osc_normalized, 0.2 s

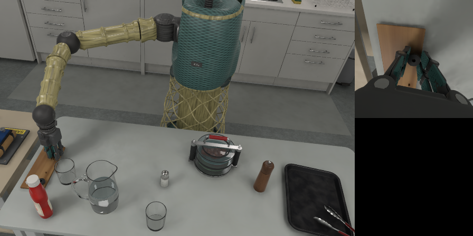R 816 -511 33, 0 0 -100, 1 100 0, 27. Base. Camera 1578 203 1071, -75 -15 -65, -26 96 7

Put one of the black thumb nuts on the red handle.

[0.002, 0.001, 0.081, 0.000, 0.000, 0.000, 1.00, 0.000, 0.000, 0.000]
